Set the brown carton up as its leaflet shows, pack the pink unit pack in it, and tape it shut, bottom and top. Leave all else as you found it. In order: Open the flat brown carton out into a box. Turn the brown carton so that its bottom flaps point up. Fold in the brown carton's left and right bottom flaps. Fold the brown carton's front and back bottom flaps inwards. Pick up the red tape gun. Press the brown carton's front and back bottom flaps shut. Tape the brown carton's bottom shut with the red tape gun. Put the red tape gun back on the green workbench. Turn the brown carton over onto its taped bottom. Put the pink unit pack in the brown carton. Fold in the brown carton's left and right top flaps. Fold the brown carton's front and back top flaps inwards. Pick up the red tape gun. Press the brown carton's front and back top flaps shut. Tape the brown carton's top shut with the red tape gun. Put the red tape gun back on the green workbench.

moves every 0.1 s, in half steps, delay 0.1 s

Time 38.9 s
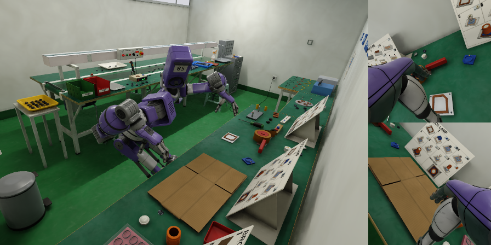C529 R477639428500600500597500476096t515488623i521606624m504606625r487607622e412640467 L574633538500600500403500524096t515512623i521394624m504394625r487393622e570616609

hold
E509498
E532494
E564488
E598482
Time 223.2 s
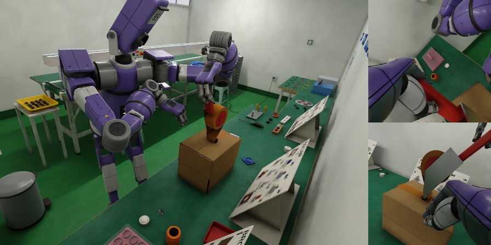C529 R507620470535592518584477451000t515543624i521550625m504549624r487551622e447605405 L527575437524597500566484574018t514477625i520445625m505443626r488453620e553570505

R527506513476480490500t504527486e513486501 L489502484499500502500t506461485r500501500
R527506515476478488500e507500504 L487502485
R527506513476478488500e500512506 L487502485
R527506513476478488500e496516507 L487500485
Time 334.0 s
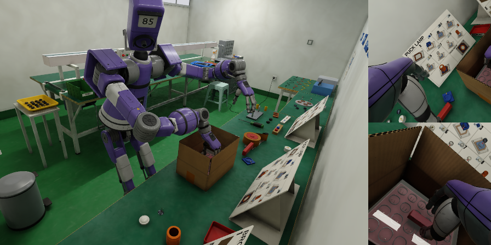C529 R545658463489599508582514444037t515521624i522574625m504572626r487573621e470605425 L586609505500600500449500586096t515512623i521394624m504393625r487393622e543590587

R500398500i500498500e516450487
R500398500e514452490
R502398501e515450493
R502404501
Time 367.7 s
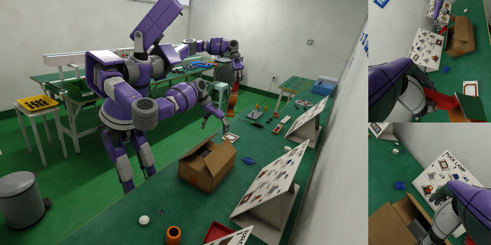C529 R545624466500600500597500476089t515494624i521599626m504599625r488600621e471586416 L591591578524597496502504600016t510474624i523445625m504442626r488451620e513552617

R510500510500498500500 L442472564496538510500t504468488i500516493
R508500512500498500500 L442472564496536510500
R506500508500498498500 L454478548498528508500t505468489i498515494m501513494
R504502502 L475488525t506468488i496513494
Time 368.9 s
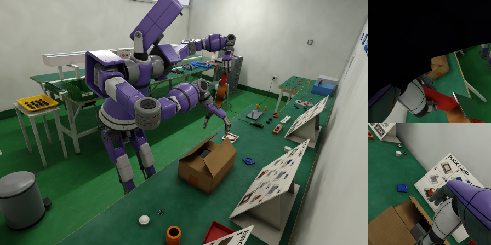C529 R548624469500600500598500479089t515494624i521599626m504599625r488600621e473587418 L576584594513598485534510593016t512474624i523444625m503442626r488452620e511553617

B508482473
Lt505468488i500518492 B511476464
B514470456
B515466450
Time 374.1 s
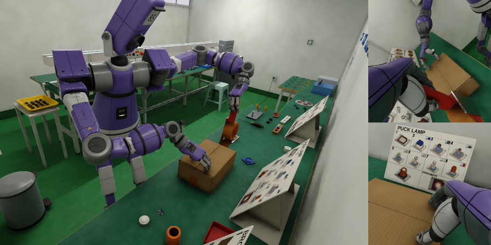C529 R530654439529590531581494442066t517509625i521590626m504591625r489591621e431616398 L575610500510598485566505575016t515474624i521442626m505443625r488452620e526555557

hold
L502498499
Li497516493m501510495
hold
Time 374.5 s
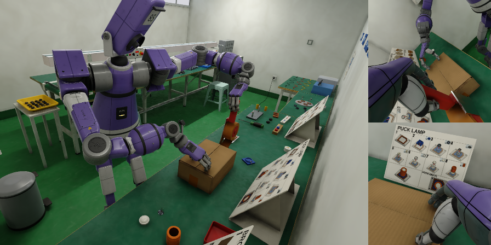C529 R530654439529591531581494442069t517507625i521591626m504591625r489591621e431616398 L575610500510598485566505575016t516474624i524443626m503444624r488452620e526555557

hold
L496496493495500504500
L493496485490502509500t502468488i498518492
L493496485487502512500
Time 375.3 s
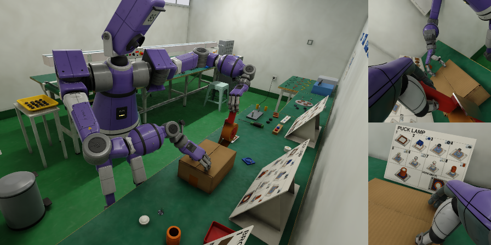C529 R530654439529591531581494442069t517506624i521591626m504591625r489591621e431616398 L573610497500596473566520573016t515473624i523442626m503442625r488452620e528558556

L503500501482498516500t504470489m502514493
L502500499482496516500
L501500497483492514500i497519492m502516491r500501500e501518502
L499498496483490514500e496524508
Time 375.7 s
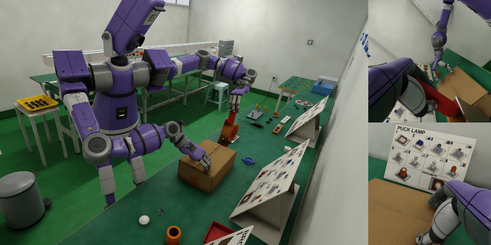C529 R530654439529591531581494442069t517506624i521591626m504591625r489591621e431616398 L573610497490592461561536570016t513472624i523442626m504440627r488451620e530560554

L496496495485488513500e492532513
L493498492485486513500
L490498488485484511500t506467488i499517493m500514492r501503499
L488496487485484511500
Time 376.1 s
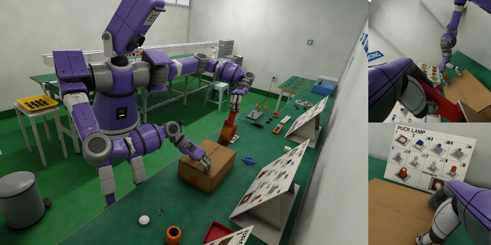C529 R530654439529591531581494442069t517506624i521591626m504591625r489591621e431616398 L573610496488587453552546572018t513476624i521444625m505443626r487450621e528566557

L486496488485484511500t508465488i498513494m500512493
L488496489488490508500i497511495r501505498
hold
Lt511462488i498510496m499511494r502507497
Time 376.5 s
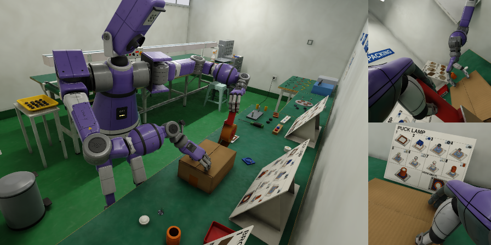C529 R530654439529591531581494442069t517506624i521591626m504591625r489591621e431616398 L571610495490585448543551574019t511479624i522446624m505444625r487447622e523570561

hold
L496496493e500510500
L492488488493500504500t513462488m501510494r501506497e497514503
L488482483496500501500e492512507
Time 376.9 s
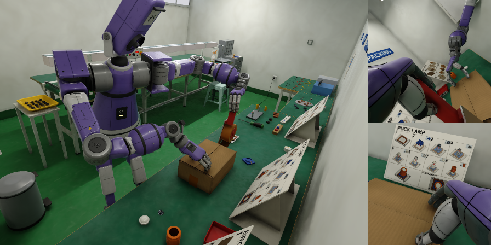C529 R530654439529591531581494442069t517506624i521591626m504591625r489591621e431616398 L571610495491585448543551575019t510479624i521446625m503444625r488447621e523570562

L485476479496500501500e494510506
L485478479497500503500e497510503
L485476479497500503500t514462487r501505498
L485476479496500501500
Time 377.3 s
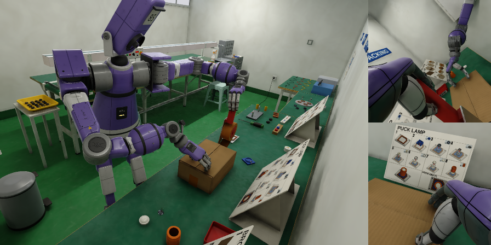C529 R530654439529591531581494442070t517506624i521591626m504591625r489591621e431616398 L569607492493587451545546576019t510479624i521446625m503444625r487447621e521571563

L486476481496502501500t515462487
L485478479499502503500
L485478478501502502500
L484480476502500499500t516462487
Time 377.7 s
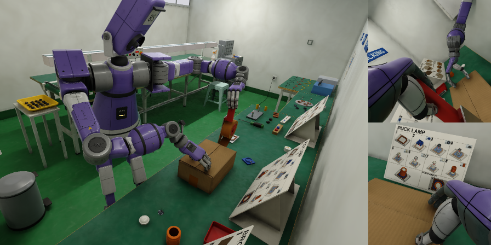C529 R530654439529591531581494442070t517506624i521591626m504591625r489591621e431616398 L567603489496589455548541578019t511479624i521446625m503443625r487447621e521570563

L481482472503502497500
L480484469507504496500
L479486467509504495500
L479486467511502495500
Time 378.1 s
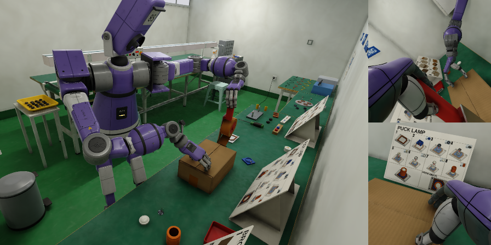C529 R530654439529591531581494442070t517506624i521591626m504591625r489591621e431616398 L564600485500593463551531580019t513479624i521445625m503444625r488448620e521569563

L477488467513502494500
L477490467512504492500
L479492467512504492500
L479492465515504493500i499514494m501511493
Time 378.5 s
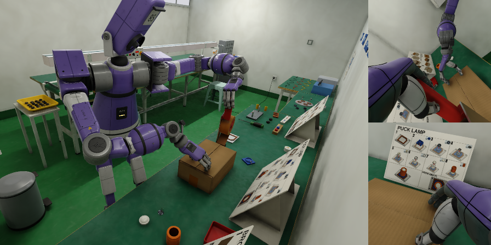C529 R530654439529591531581494442070t517506624i521591626m504591625r489591621e431616398 L560598479507597475556517581019t516478624i521444625m503444625r488450620e524567561

L478492465515504493500
L477494465514504491500t508464487i499515494
L477496467512502492500
L477498467512502492500t505465488i498516494
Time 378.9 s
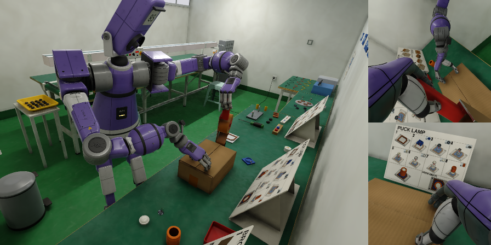C529 R530654439529591531581494442070t517506624i521591626m504591625r489591621e431616398 L556597473514598488559501581018t520477624i522443625m503444625r488451619e528565556

L480500469512504492500
L480502471511504495500t503465487i498517493
L480504471509502495500
L481500472507500496500
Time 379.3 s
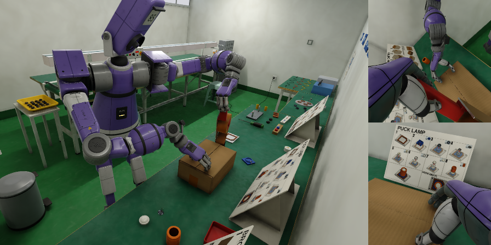C529 R530654439529591531581494442070t517506624i521591626m504591625r489591621e431616398 L552598468520598498561489578018t520476624i521442626m503444624r488452619e534566551

L481500472503502497500t502466488
L481498472500502500500
L481498474
L482500476
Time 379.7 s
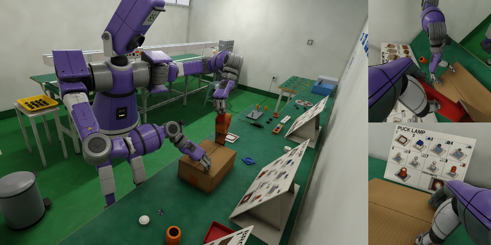C529 R530654439529591530581493442071t516504624i521591626m504591625r489592621e431616398 L548598463523597503562483577018t518476624i521442626m503444625r488451619e537566546

L491502484
L498502494t501466488
hold
hold
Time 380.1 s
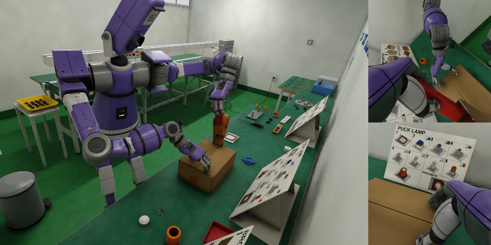C529 R530654439530591530581493442072t516504624i521591626m504591625r490592621e431616398 L546598459523597503562483577018t518476624i521442626m503444625r488451619e539567543

L496502489499502503500
L492502480501504502500
L488500474501506504500t500466488m502512494
L486500475500506506500
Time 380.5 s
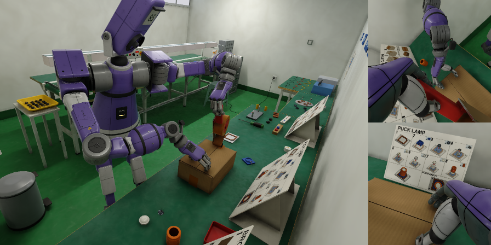C529 R530654439530591530581493442072t516504624i521591626m504591625r490592621e431616398 L545598458523597503563483576018t518476624i521442626m503444625r488451619e540567541

L484502476500508506500
L484502476502508506500
L483502474501508504500
L483500472501506504500
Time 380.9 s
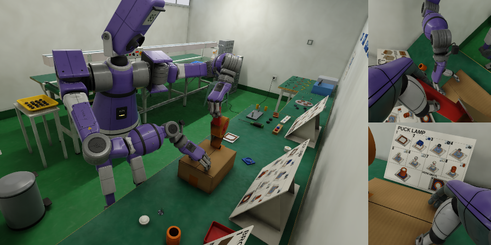C529 R530654439530591530581493442072t516504624i521591626m504591625r490592621e431616398 L541598453520598504567484572018t517476624i521442626m504443625r488451619e544569535

L480500471t499466488
L481500472
L488502483
hold
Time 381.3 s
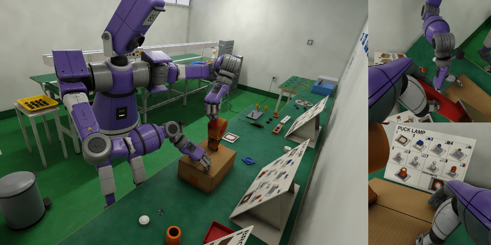C529 R530654439529591530581493442072t516504624i521591626m504591625r490592621e431616398 L537598447519598505569483570018t516476624i521442626m504443625r488450619e546570528

hold
L500500500
R500508500 L499500498
R500490500 L498500488498498501500
R498470501t499506500i500498500m500497500r498498501 L497502476497496499500
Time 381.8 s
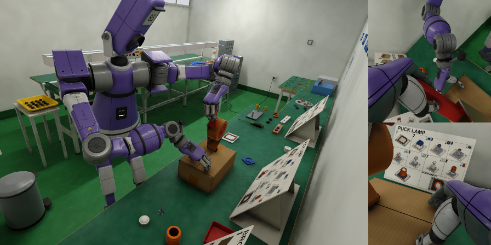C529 R530654439529591530581493442072t516504624i521591626m504591625r490592621e431616398 L536598446519598504569484570018t516476624i521442626m504443625r488450619e547570528

R488456508t500517500i500492500m500494500 L494500473496494499500
R471460522t501528498i500486500m500491500r500496500e496490489 L492500475496494499500
R447470540t500499500i500501500m500499500r500498500e487500492 L490500480
R431478553500500500500t500496500i500500499m500496500r500495500e480512498 L490502482
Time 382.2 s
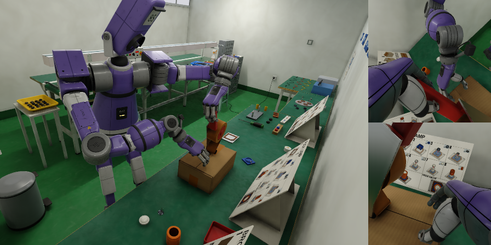C529 R527647441529591531581495442049t515520624i521583626m504585625r488590622e431614396 L536598441520598504567484573018t516476624i521443625m504443625r488450620e548571524

R424486557497500499500t499498501i500496500m500495500r500495500e480518502 L489502485t499466488
R428492558497496499500t500502500i500496500m500495500r500495500e487518506 L489502487
R447494550492490496500t500503500i500495500m500495500r500495500e495512506 L489500487
R469498541485486492500t500503500i500495500m500495500r500495500e502504506 L491500486
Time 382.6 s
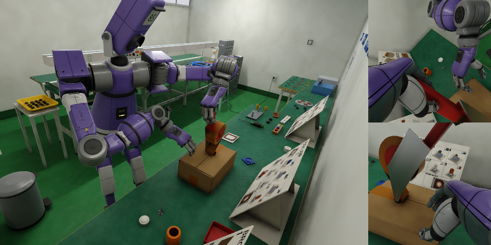C529 R512643452530591530581493442046t515519625i521580626m504580625r488584621e428617396 L533598438520598503566484573018t515476624i521443625m504443625r488450620e549571520

R491500530478480490500i500495500m500495500r500495500e509494503 L491500486i499515494m501514493
R503502524475476487500t500503500i500495500m500495500r500495500e512488498 L492502488
R508504520474476485500t500504500i500494500m500495500r500495500e513488496 L492506488
R510504520474474485500t500504500i500494500m500495500r500495500e514486498 L489504487
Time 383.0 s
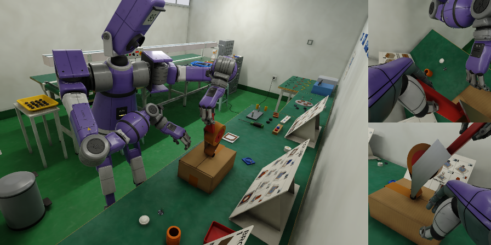C529 R508643459533592522587479455037t515521625i521574626m504574625r488578622e429617397 L532598435520598503566484573018t514476624i521443625m505442625r488449620e550571517

R510504520475476487500t500504500i500494500m500495500r500495500e512486498 L489502487
R510504520474476485500t500504500i500494500m500495500r500495500e512484498 L490500488498500501500t503466487m499514492
R511504522474474485500t500505500i500494500m500495500r500495500e514486498 L492500488
R513506521474474485500t500505500i500494500m500495500r500495500e515486500 L491502486
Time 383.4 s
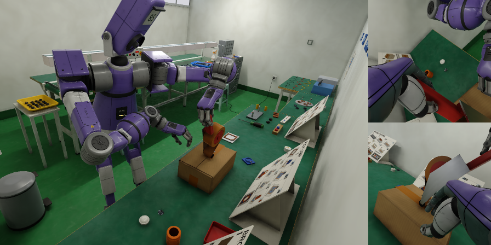C529 R511643463541591510590463477026t515526625i521566626m504568625r488571622e432613397 L529598432520598504566484573018t513476624i521444625m505442625r488449620e550572514

R522506523477478486500t500505500i500494500m500495500r500495500 L488502481
R535508525482482489500t500505500i500494500m500495500r500495500e519506519 L482500476
R556512531487488493500t500505500i500494500m500495500r500495500e516534543 L475500468
R575514533492494496500t500505500i500494500m500495500r500495500e514552565 L470500459
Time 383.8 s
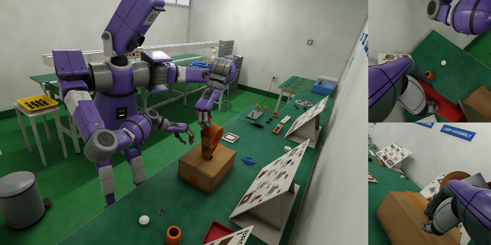C529 R516645468548588503588452499013t515532625i521559626m504561625r488565622e436612399 L527598429520598504566484573018t513476624i521443625m504442625r488449620e551572510

R591518528t500505500i500493500m500495500r500495500e516554577 L467500454t504466488
R598526518t500505500m500495500r500495500e515550581 L464502453
R589530504t500505500m500494500r500495500e512540572 L468500458
R575532493t500504498i500497498m500498499r500494500e509528562 L471500461
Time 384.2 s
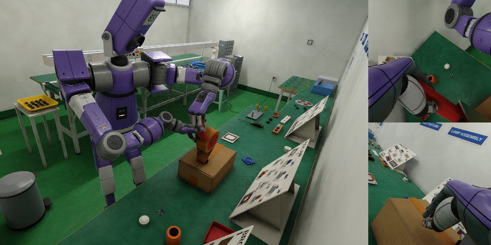C529 R534649473549587501587451503000t515538625i521551626m504555626r488559622e439622414 L520598419520598504566483573018t514476624i521443625m504442625r488449620e551572498

R556534491t501517494i499490496m500495498r500494500e507518544 L475502466
R535530491t503528487i498484493m501493496 L478500471
R519520494t504531484i498481491m501492496 L486502481
R506514494500500500500t504526486
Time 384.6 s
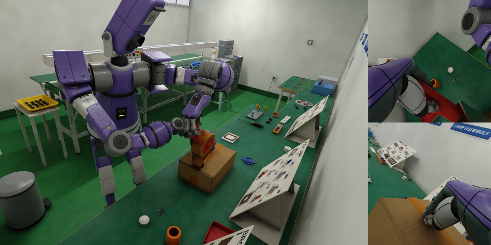C529 R546655473550587501587450503000t515546623i523551626m504551624r488552622e442626423 L515598412520598504566483573018t514476624i521443625m504442625r488449620e550572489

Ri495482491
Rt504520489i497481491r500496500
Rt504515493i497484493m500495497
Rt503510496i497487495m500496498 L498502492t505466487i500514494
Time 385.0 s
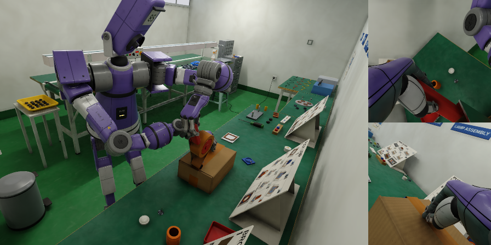C529 R547655472550586501586450504000t514549621i522550625m505551624r488550622e442626424 L514598411520598503566484573018t514476624i521443625m504442625r488449620e550572488

Rt502504498i497491496m500498499 L494502487
Rt502499501i498493498m500499500 L495500489499500498500
Rt503501500i500494497r500504500 L496500495503500495500
Rt503502500i499493497m500497499 L495502497508498491500
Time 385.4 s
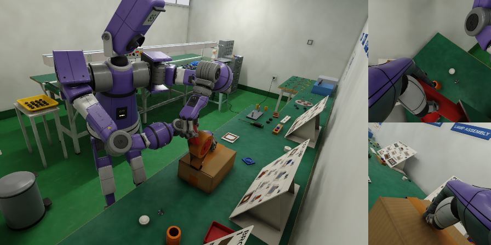C529 R547655472551586502586449504000t513548622i521552626m504552625r488547622e442626424 L513598410521598504566483573018t515475624i523443625m504442625r488450620e550572486

Rt503503499 L491502499510498486500
Rt503504499i499491497 L489502497515498483500
Rt503505498m501496498 L487502498518498478500
Rt503506498i499490496 L486502496520500477500e482472449
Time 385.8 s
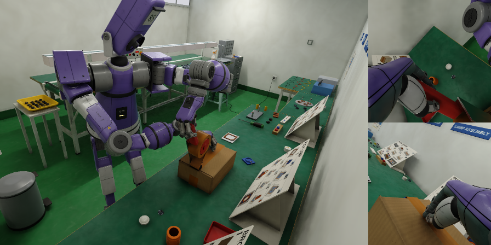C529 R547655472551586501586449504000t513549622i522553626m504552625r488551622e442626424 L511599410530595512563471572017t517475624i523443625m504443624r488452619e548570480

R501508496t503507497i498490496 L486502496520500477500
Rt502503499i498489496r500496500 L485504492522500476500t500466488i498514495m500511495r500499501
Rt502499500i498492497m500498499 L483506486523500478500
Rt502500500i498494498r500501500 L481508481523500480500e462470439
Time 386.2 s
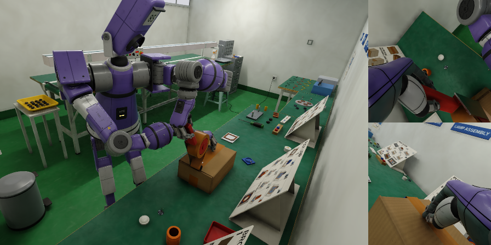C529 R547655472550586501586450504000t514549622i522552626m504552625r488550622e442626424 L509599409545585526556450566016t517475624i523443625m504445623r488452619e544565468

Rt502501500m500497499 L482506476523500480500e456458438
Rt502503499i499493497 L479506473523500480500e452458442
Rt503504499i499491497 L478510471522502483500t499467487i497516493m502510495e448464441
Rt503505498i499491496m500496498 L478512469520502483500e445464446
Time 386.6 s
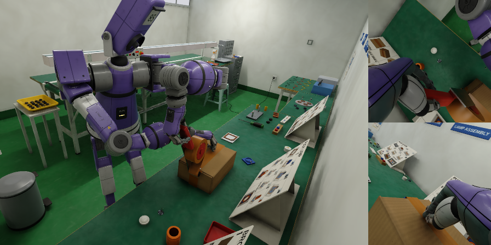C529 R547655472550586501586449504000t513548622i521552626m504552625r488551622e442626424 L505601405556573539548433557016t518475625i523442626m503445623r488451620e536558456

Rt502502499i498490496m500497498r500496500 L475514468517500486500e445470450
Rt502500501i499494498m500498499r500499500 L475516468515500487500e443478451
Rt502501500i499494498 L477520467513500489500t498468487i500518493e444486455
Rt503503500i499492497m501497499 L478524469513500489500e445498459
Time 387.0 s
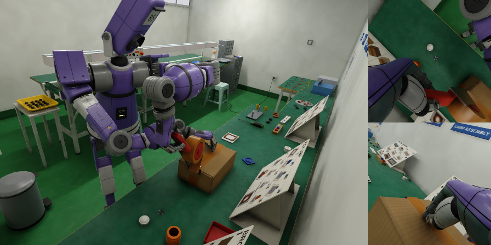C529 R547655472551586501586449504000t513548621i521552626m504552625r488549622e442626424 L501603398562562547541422548016t518474625i520442626m504445623r488451620e524552445

Rt503503499r500501500 L481528472512500490500e450510461
Rt503505498i499491496 L482530476512500490500t497467487i498517493
Rt503506498i498490496m500496498 L486534481510500491500
Rt502503499i498489496r500496500 L489532485508502493500
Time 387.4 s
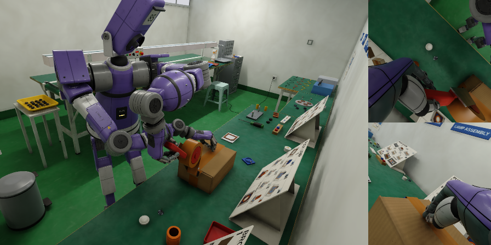C529 R547655472550586501586450504000t514549622i522552626m504553626r488551622e442626424 L497609393566554552536416541016t517474625i523442626m504445623r488451620e514554437

Rt502499500i499491497m500498498 L493530490507502496500
Rt502500500i499493497r500501500 L496518495t497467487m501510496
Rt503501500m500497499 L499506498
Rt503502499i498493497 L500500500501500497500
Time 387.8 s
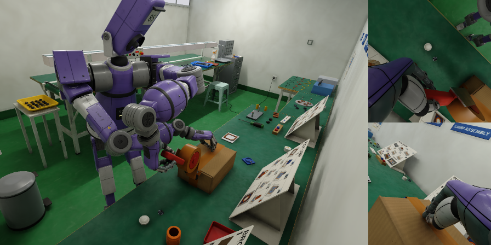C529 R547655472550586501586450504000t513548621i522552626m504553625r488548622e442626424 L495615390567551554534414538016t517474625i523442626m504444624r488451620e510558433

Rt503503499i499491497 L500500500503500497500
Ri499490497m501497498r500498500 L500498500
Rt502500501i499491497m501498499r500496500 L500498500503500497500
L501498502503500497500
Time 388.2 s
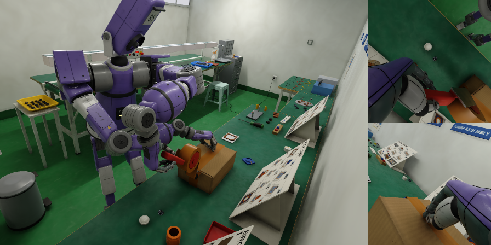C529 R547655472550586501586450504000t513549621i522552626m504552625r488550622e442626424 L495615390568550554534414538016t517474625i523442626m505444624r488451620e510558433

Rt503501500i499494497r500502499 L507498510506498498500
Rt503502499i499494497m500497498 L512498519
Rt503503499i499493497r500503500 L514498519508498498500
Rt503504499i499492497m500496498 L511498515511498495500
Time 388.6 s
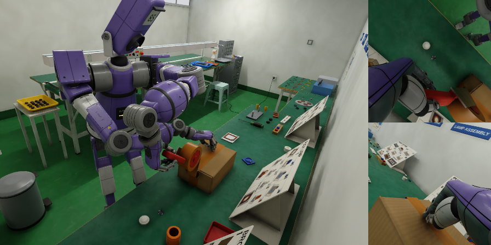C529 R547655472551586502586449504000t513548622i521551626m504553625r488550621e442626424 L496615392567549555533413537016t516474625i523442626m505444624r488451620e511558434

Rt503506498 L507500510515500489500
Rt504507497i499492496 L504500507519500486500
Rt504508497m501496498 L504502505520500483500
Rt504508497i498491496m501495498 L506502505519500481500
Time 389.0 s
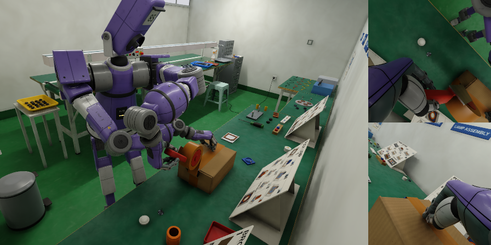C529 R547655472551586502586449504000t513549621i522550625m503552625r488551622e442626424 L497614394569543558530410531017t517474624i523440626m505442625r488451620e510559433

Rt503506498i498492497m501496498 L506500506516500484500t497470488i497519493m500514494
Rt503500500i499496498m500497499
hold
Rt503501500
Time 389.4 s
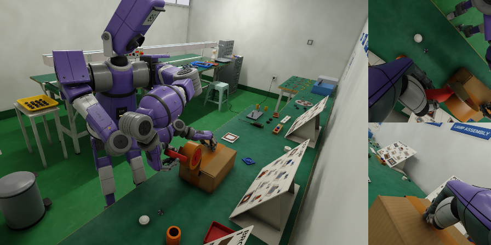C529 R547655472551586501586449504000t512548621i521550625m504553626r488551622e442626424 L498614394571536560525407527018t517472624i521438626m504440625r488451620e507560431

Rt503502500i499495498
Rt504504499i499494497 L507498508512498492500e493512498
Ri499493497m501496498 L507496510512498490500t496471489i500522492e496516499
Rt504505498 L507500508512500490500e496518499
